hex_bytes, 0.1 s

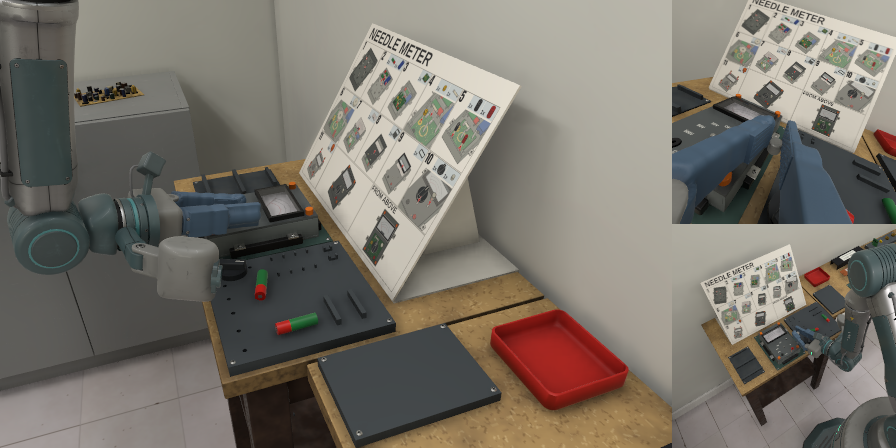R -130 363 659, 81 23 54, 56 -1 -83, 13. Base. Camera 431, -1 50 86, 100 3 0

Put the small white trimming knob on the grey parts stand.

7BE8DF7707DC804803FED800800800
